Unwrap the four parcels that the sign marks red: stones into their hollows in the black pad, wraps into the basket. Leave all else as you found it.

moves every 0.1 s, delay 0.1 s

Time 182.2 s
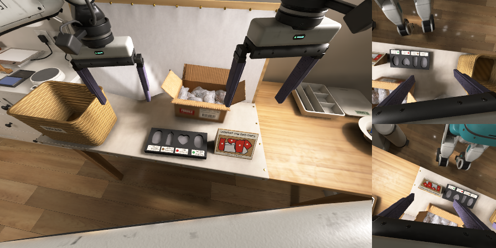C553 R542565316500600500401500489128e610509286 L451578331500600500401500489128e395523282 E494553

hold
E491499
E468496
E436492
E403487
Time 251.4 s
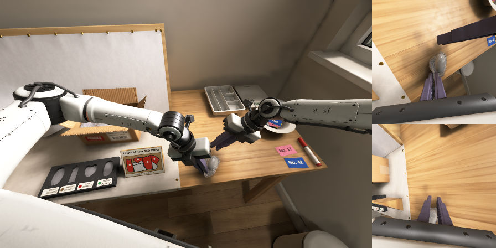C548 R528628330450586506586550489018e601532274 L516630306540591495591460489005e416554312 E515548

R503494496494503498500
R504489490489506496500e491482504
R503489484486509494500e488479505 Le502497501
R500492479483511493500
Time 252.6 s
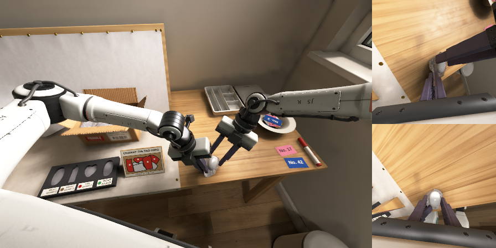C548 R526628315462591480584525452043e592527278 L517630306540591496591459489005e416553312 E515548

R497506499500500500500
hold
R498501501500500500497
R499501501500500500509
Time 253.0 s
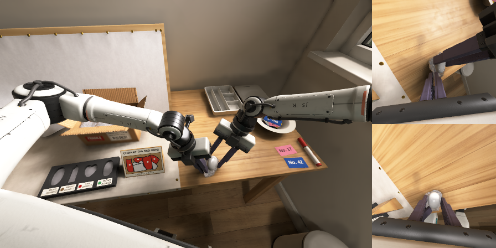C548 R525630314463591480585524452043e591528279 L516630306540592496591460489005e416553312 E515548

R499501500501500501500
hold
hold
hold
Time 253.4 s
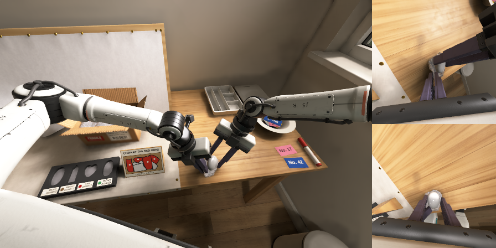C548 R525630314463591480585524453043e591528279 L516630306540591496591460489005e416553312 E515548

hold
R498502501500500500497
R497503501
hold
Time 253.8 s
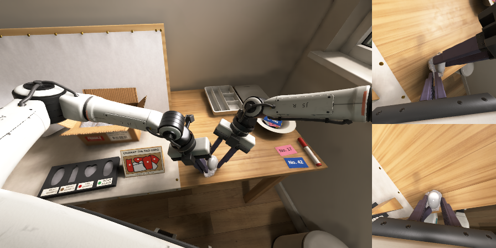C548 R525630314463591480585524453043e591528279 L516630306540592496591460489005e416553312 E515548

R498502500
hold
R498502500500501501497
R498502500500501501497
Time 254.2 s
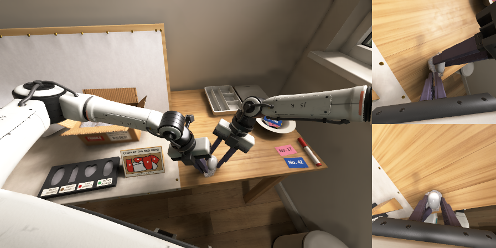C548 R525630314463591480585524453042e590528279 L516630306540592496591460489005e416553313 E515548

R498502500500500501497
R498502500501500501497
R498502500501501500497
R498502500500501500497
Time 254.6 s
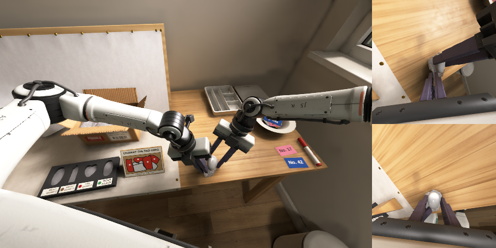C548 R525630314463591480585524453042e591528279 L516630306540592496591460489005e416553312 E515548

R498502500500500501497
R498502500500500501497
R498502501500500501497
R501502502500500501497
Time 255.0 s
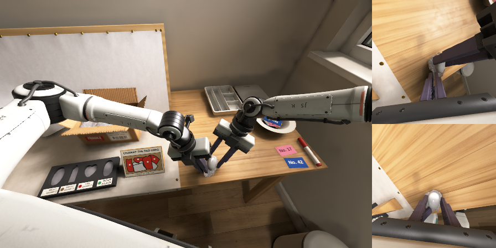C548 R525630314463591480585524453041e590528279 L516630306540592496591460489005e416553313 E515548

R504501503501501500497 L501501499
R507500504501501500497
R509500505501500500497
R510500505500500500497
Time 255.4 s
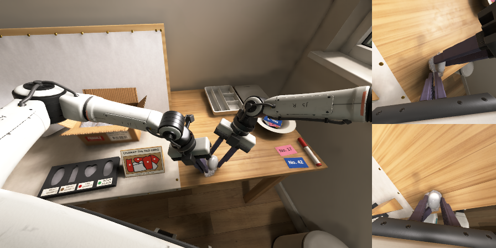C548 R526630315463591480585524452040e591528279 L517630306541591496591459489005e416554313 E515548

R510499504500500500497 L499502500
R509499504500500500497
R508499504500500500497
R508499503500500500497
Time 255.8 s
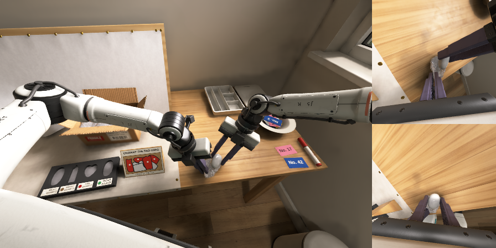C548 R530630317462590480584525452039e593529278 L517631306540591495591459489005e416554312 E515548

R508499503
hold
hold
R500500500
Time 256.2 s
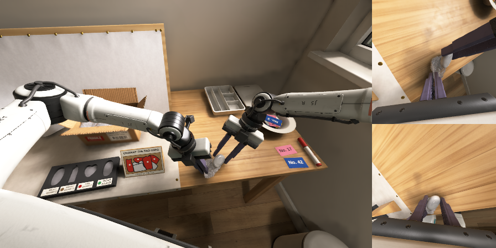C548 R533629318462590480584525452040e594530278 L517631306540591495591459489005e416554312 E515548

hold
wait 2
R502501503499497498500
R505501507498495497500
R507501510498493496500
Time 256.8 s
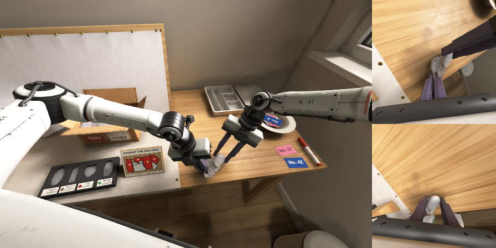C548 R533630319464591478586523454039e593530278 L517631306540591495591459489005e416554312 E515548

R507501511497492496500
R508501512497491496500
R508501512497491496500 L500498500
R508501512497491495500e476516509 L499486503500498501500
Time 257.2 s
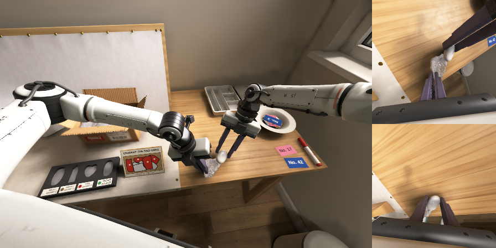C548 R537630324473591470592516465039e584534282 L517631306540591495591460489005e416554312 E515548

R507501511497492495500e476517506 L497471506500496502500
R504502507 L496458508500495503500
R502504503500498499513 L496452509501494503500
L496451508501494503500e502469503
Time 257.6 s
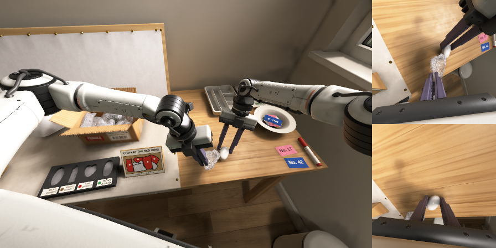C548 R539631328481591464596510473039e575540285 L515616308538593498592462495005e415547313 E515548

L494451509500494504500
L488452509500493504500
L478455509501492504500
L461461508501490504500
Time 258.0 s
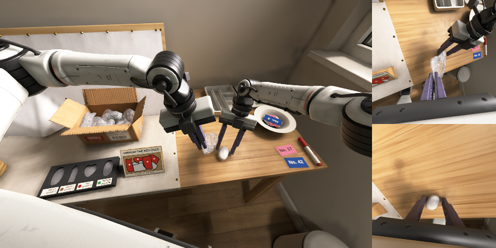C548 R539631328481592465596510474052e574541285 L511594312533594503594467504005e414534314 E515548

R500499501 L446468508501488505500
R501494503 L437475507500488506500
R502487505 L434481506500489506500
R504482506 L432485504501489506500e455494464
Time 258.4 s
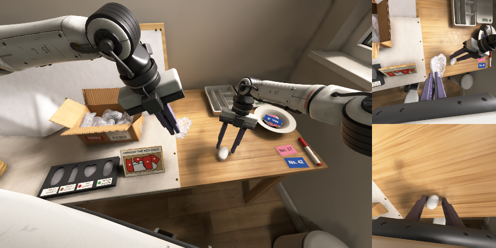C548 R540629329481592465596510474052e574540286 L487581315526596509594473520005e398527305 E515548

R507481506500500501497 L431486502501488507500
R510485503504501506500 L430488501501488507500
R513490499509501512500 L430490500500489506500
R516493496511501515497 L430492498500489506500
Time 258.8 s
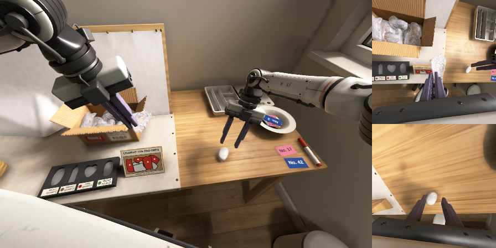C548 R543622330476592469595516474049e578537284 L456575316516598515591480535005e379528287 E515548

R516494495511502516500 L430494496501488506500
R516494495512502516497 L429496495501488506500
R517494495512501516500 L429497495501489506500
R518494494512501516497 L429497495501489507500
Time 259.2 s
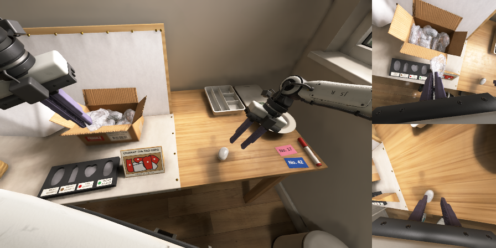C548 R551620329453587486587543477043e602534273 L426572314506598518585485550005e366534265 E515548

R518495494511501516500 L429498494500489507500e493517459
R518494494511501516497 L429498493501489506500e495513458
R517494494511501515500 L429499493501489506500e497502456
R515494495510501514497 L428498491500489506500e499491456
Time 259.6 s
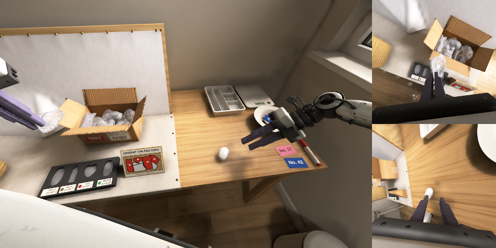C548 R559617326433575501574566486037e617539258 L395571310496598520577491563005e362541245 E515548

R512496496508501512500 L428498490501489506500
R508498497505501506497e506508490 L429499489501489506500e506473456
Re502500497 L429498487501490506500e509463459
R499500500500500500497 L429497485501491506500e509474470
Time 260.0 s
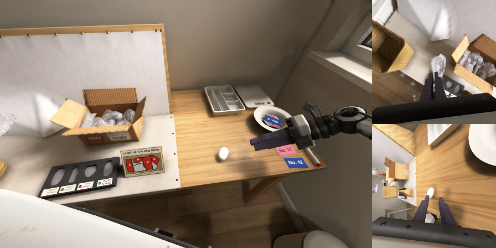C548 R563615325424564510564577492031e623545248 L365571305486597518566495575005e363536226 E515548

L430498485502491506500e506491482
L430499483501492505500
L430500481501492505500
L430500480501492505500
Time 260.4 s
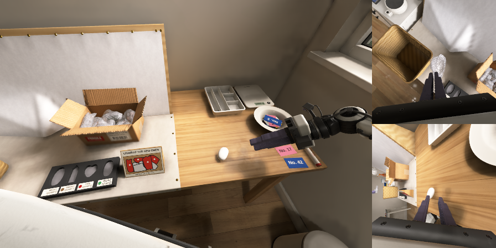C548 R563615325424564510564577492028e623545249 L335569298478596518557497582005e366529216 E515548

L432499479500492505500e500499502
R500500500500500500497 L439500481500492505500e498500507
L450500485500494505500e498500507
L471500491500497504500
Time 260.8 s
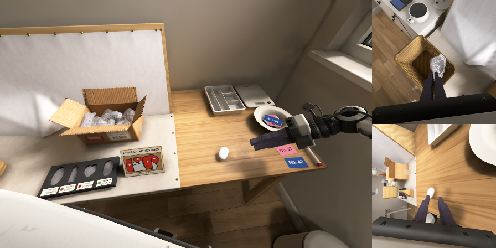C548 R563615325424564509564577492028e623545249 L308569289472595516547499588005e366527217 E515548

L489501497
L498501500499499501500
L499500500
hold
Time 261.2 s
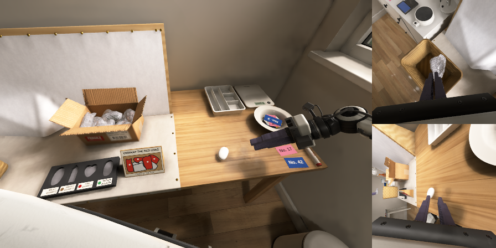C548 R563615325424564509564577492025e623544249 L303569287469594516546500589005e366527218 E515548

hold
hold
L497510500
L494521499
L492529498
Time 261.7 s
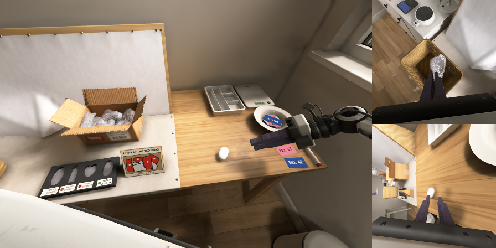C548 R563615325424564509564577492025e623545249 L303570287469594515546501589005e365528218 E515548

L492532497
L491533497
L491534497e500513498
L491534497
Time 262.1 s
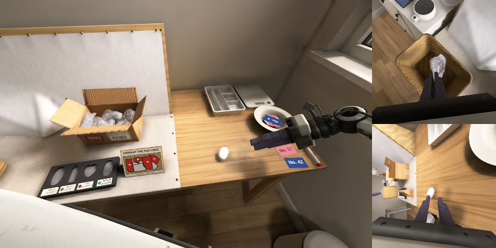C548 R563615325424564509564577492025e623545249 L299584286469594515546500589005e366531217 E515548

L491533497
L493529497
L494523498500500500529
L496513499
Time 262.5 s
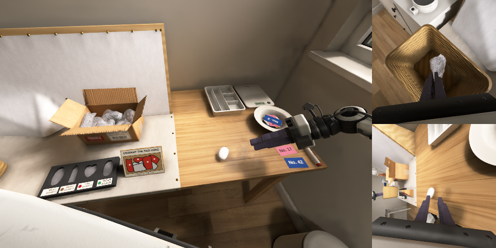C548 R563615325424564510564577492025e623545249 L295599285469594515546500589005e365535217 E515548

hold
hold
hold
hold
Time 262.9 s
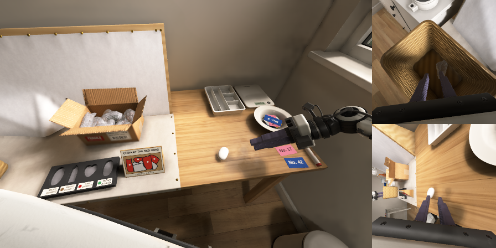C548 R563615325424564509564577492025e623545249 L294602285469594515546500589034e365536218 E515548

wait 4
L501498500
L503489501
L506477501e501496497
L508468502e502494496
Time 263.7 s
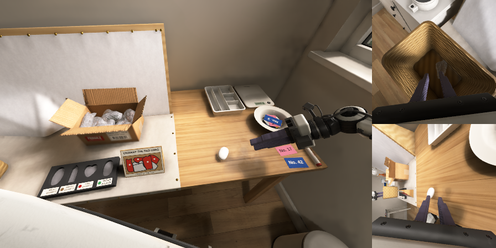C548 R563615325424564509564577492025e623545249 L295600285469594515546500589034e365535218 E515548

L509463503e502491497
L510462503500500500500e501490499
L510462503e501490500
L509466502
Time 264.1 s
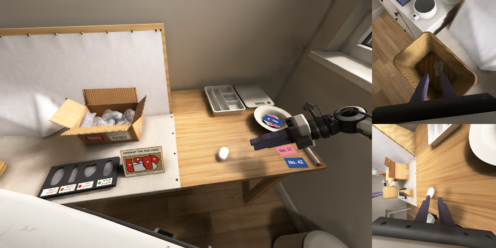C548 R563615325424564509564577492025e623545249 L299584286469594516546500589034e366532217 E515548

L507473502
L504485501
hold
hold
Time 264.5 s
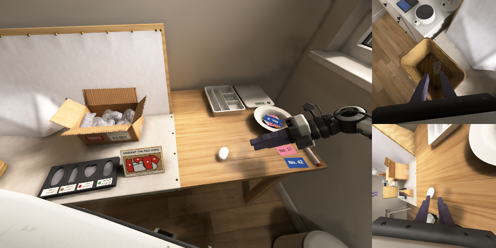C548 R563615325424564509564577492025e623545249 L302573286469594516546500589034e366528217 E515548

hold
L521500507499504500519
L543500514498508500500
L559499518498510499500e503500491
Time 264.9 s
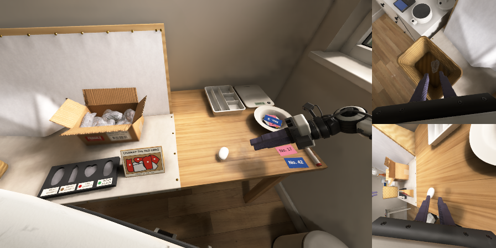C548 R563615325424564509564577492025e623545249 L309573289470594516550501587034e366528216 E515548

L567499519497512498500e501502496
L570500520497513499500e499502503
L571501520497513499500e498500507
L572502519497513498500e496499514
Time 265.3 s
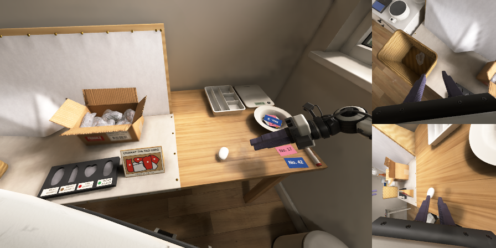C548 R563615325424564509564577492025e623544249 L337572297473595517564504577053e367528214 E515548

L572502518496513498500e493501520
L573503517496514498500
L573505515496515497500
L573507513496515497500
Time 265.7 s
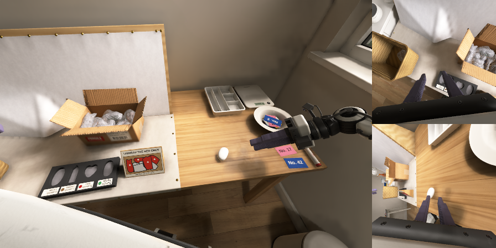C548 R563616325424564510564577492025e623545249 L369574305478596517579507561053e364529222 E515548

L574507512496516498500e494508549
L574508511496517498500
L573509510496516498500
L574509509496516498500
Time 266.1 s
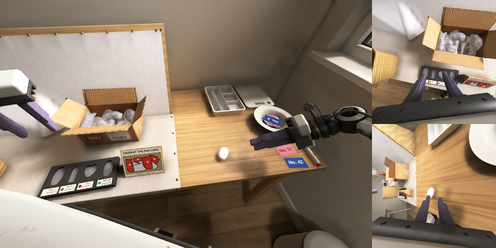C548 R563615325424564509564577492025e623545249 L401577310484597516591509540053e362530243 E515548

L574510508496516498500
L573510508496516497500
L573510508496516497500e541514571
L573511507496516498500e545498562
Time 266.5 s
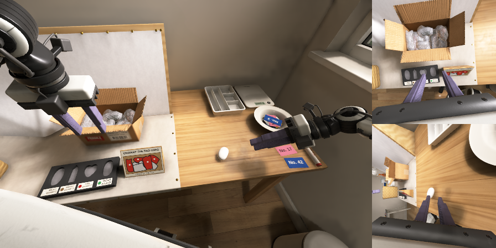C548 R563615325424564509564576492025e623544249 L433581314490599513598508517053e371539277 E515548

L573511507496516498500e547485553
Re500499500 L572512507496516498500e550479544
L572514507497515498500e555484539
L572515507497514498500e560494534
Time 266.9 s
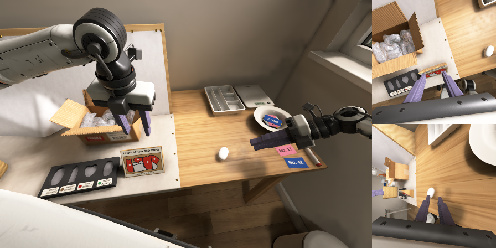C548 R563615325424564509564577492025e623544249 L465586317493599508599508492053e393535302 E515548

L572515507497514497500e560503527
L571516507497514497500
L572516507497514497500
L572518507497514497500
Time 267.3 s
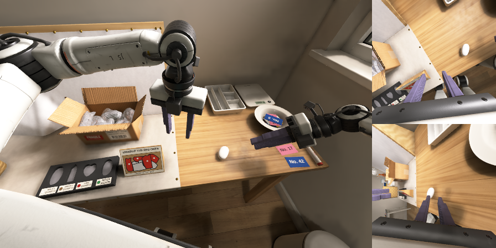C548 R563614325424564510564577492025e623543248 L496592320496600504596505471053e421533315 E515548

L569521506497514498500
L561525507498511498500
L551530506499508498500
L539534505500505498500
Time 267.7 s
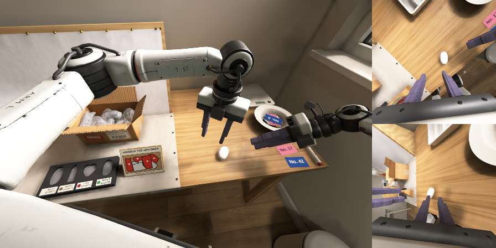C548 R563614325424564510564577492025e623543249 L524602323497600500589502454053e448538317 E515548

L529535505
L520532505
L514527504
L508516502
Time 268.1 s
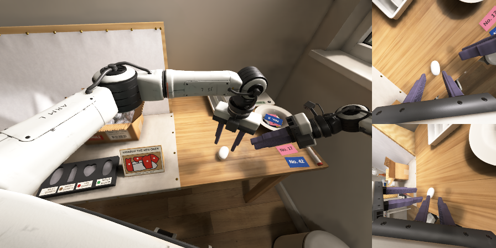C548 R563614325424564509564577492025e623543248 L536616324498600500587502452053e462545314 E515548

hold
hold
L499500501500500499500
hold
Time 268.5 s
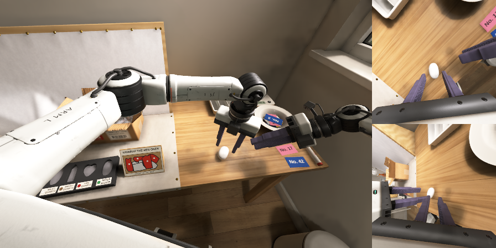C548 R563614325424564509564577492025e623543249 L537618325499600500588501452053e464547313 E515548

L500502500
L500512500
L500522500
L500522500
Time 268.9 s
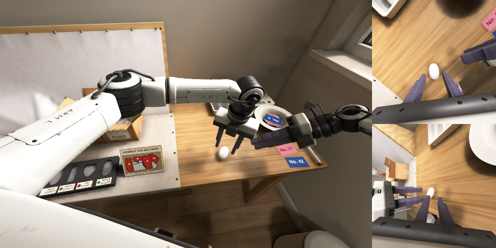C548 R563614325424564509564577492025e623543249 L537622325499600500587500452053e464548313 E515548

L500517500
L500514500
L499513500
L500508500
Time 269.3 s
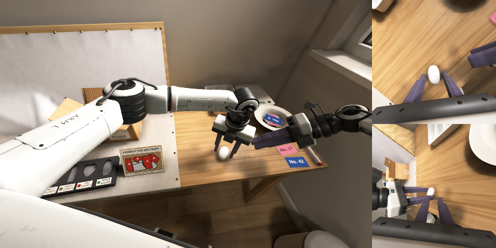C548 R563614325424564509564577492025e623543249 L537630325499600500587501451053e464552312 E515548

hold
L500500500
hold
L500500501500500500496
hold
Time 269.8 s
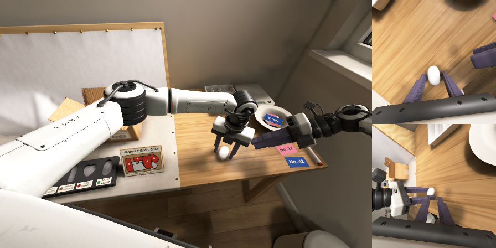C548 R563614325424564509564577492025e623543248 L537631325500600500587500452053e464553312 E515548

L500500500
L500500500500500500496
L500500500500500500496
L500500500500500500496
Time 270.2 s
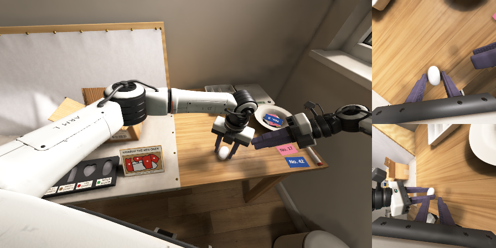C548 R563614325424564509564577492025e623543249 L537631325500600500587500452045e464553312 E515548

L500500500500500500496
L500500500500500500496
L500500500500500500496
L500500500500500500496
